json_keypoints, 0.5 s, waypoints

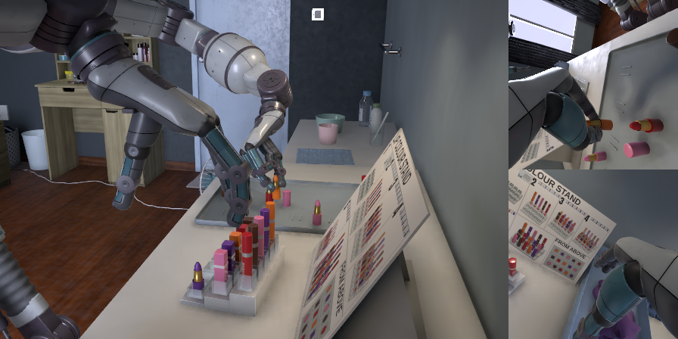R 581 -280 253, 0 0 -100, 100 0 0, 119, tips 21 -14 152, 30 130 154, 6 130 155. L 583 310 83, 49 -32 -81, 54 84 0, 2, tips 21 -40 153, 25 -71 155, 9 -54 87. Base. Camera 793 -796 462, -22 93 -30, 97 23 0
{"right": {"points": [581.3, -279.4, 372.8, 512.0, -279.8, 252.7, 651.0, -279.8, 252.9], "thumb": [21.3, -13.6, 151.9], "index": [29.9, 129.6, 153.6], "middle": [5.7, 130.3, 154.5]}, "left": {"points": [524.1, 347.4, 180.7, 589.0, 318.8, 83.3, 577.0, 300.2, 83.3], "thumb": [21.2, -39.7, 152.7], "index": [24.7, -70.5, 154.9], "middle": [8.6, -54.1, 86.5]}, "base": [0.0, 0.0, 0.000]}

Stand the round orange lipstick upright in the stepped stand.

{"right": {"points": [581.4, -280.0, 372.5, 512.0, -280.1, 252.5, 651.0, -280.1, 252.5], "thumb": [21.2, -13.5, 151.9], "index": [30.0, 129.5, 153.6]}, "left": {"points": [498.5, 237.9, 202.6, 567.2, 194.7, 113.6, 555.1, 178.8, 114.3], "thumb": [22.7, -46.2, 151.7], "index": [25.2, -63.9, 153.0], "middle": [8.6, -55.2, 81.8]}, "base": [-0.1, -0.1, 0.000]}
